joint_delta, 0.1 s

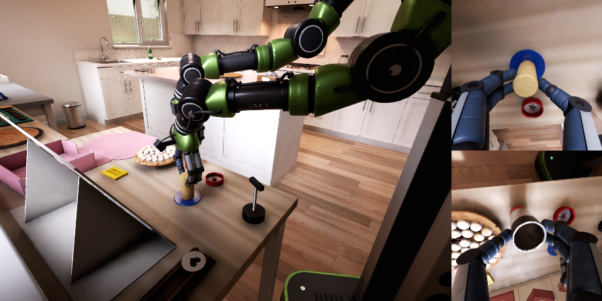R joints -12 32 49 -20 -62 -131, 648 -115 101, -20 12 -97, -83 50 23, 43, tips 0 -30 145, 12 30 146, -12 30 146. L joints -12 20 62 26 -50 135, 613 68 71, -1 2 -100, 70 -72 -2, 30, tips 0 24 145, 12 -24 146, -12 -23 146. Torso joints 845. Base. Camera 454 615 417, 9 -90 -42, -99 -11 3

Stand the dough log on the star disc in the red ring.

R500490550507463485486t500512497i500490498m500490498 L498491543490468515485t500496499i500504499m500503499 B500500500
